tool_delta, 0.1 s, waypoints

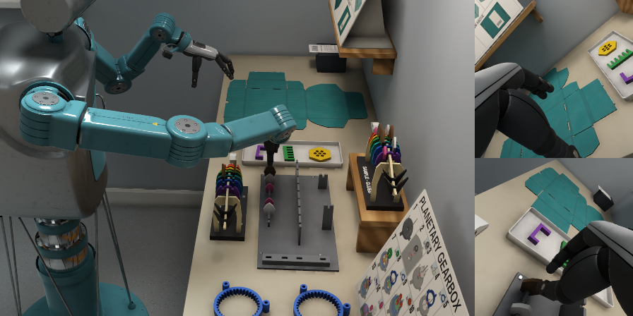R 91 936 1452, -5 100 8, 12 -8 99, 6, tips 15 32 125, 15 62 125, 7 43 74. L -79 826 1734, 20 98 2, -97 21 -11, 96, tips 15 12 123, 21 -106 124, 4 -106 125. Base. Camera 1013, 0 54 84, 100 0 0

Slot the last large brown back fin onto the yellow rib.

R500499500500499501499t500501499i500500500m500500499 L500500500 B500500500
